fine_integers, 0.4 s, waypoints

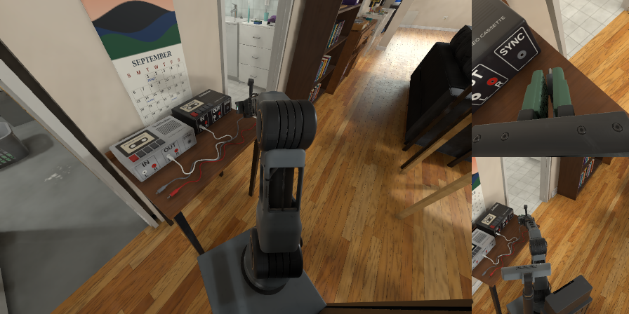R 644 -218 74, 86 -11 -49, -16 -99 -6, 10. Base. Camera 11 131 488, 61 -30 -73, -45 -89 0
64358,-21773,7353,26747,-2602,15614,1031,0,0,0

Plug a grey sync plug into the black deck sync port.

65645,-21532,7543,27952,1676,16148,38,18,0,5
